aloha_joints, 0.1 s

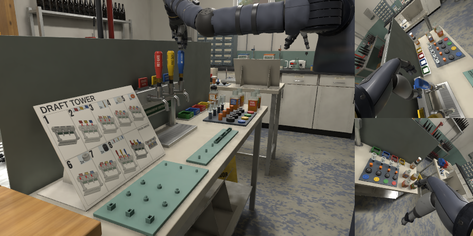R joints 109 94 -87 129 -99 77 -144, 420 -380 1226, 0 0 -100, 100 0 0, 96, tips 15 -12 123, 21 106 124, 4 106 125, -13 107 122, -28 104 102. L joints 85 25 -50 50 83 -86 -36, 695 189 1232, -2 0 -100, -54 84 1, 47, tips 15 -16 125, 23 -78 126, 6 -78 125, -10 -40 66, -21 -39 59. Torso joints 823. Base. Camera -282 1060 1233, 73 -63 -26, -65 -76 0
[1.480, 0.437, -0.872, 0.875, 1.453, -1.503, -0.627, 0.49, 0.015, -0.016, 0.125, 0.023, -0.078, 0.126, 0.006, -0.078, 0.125, -0.010, -0.040, 0.066, -0.021, -0.039, 0.059, 1.905, 1.635, -1.527, 2.246, -1.724, 1.351, -2.514, 1.00, 0.015, -0.012, 0.123, 0.021, 0.106, 0.124, 0.004, 0.106, 0.125, -0.013, 0.107, 0.122, -0.028, 0.104, 0.102, 0.823, 0.000, 0.000, 0.000]

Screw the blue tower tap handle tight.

[1.462, 0.521, -0.889, 1.125, 1.412, -1.486, -0.330, 0.51, 0.015, -0.015, 0.125, 0.023, -0.079, 0.126, 0.006, -0.079, 0.125, -0.010, -0.040, 0.066, -0.022, -0.039, 0.059, 1.908, 1.635, -1.524, 2.247, -1.722, 1.355, -2.513, 1.00, 0.015, -0.012, 0.123, 0.021, 0.106, 0.124, 0.004, 0.106, 0.125, -0.013, 0.107, 0.122, -0.028, 0.104, 0.102, 0.822, 0.000, 0.000, 0.000]
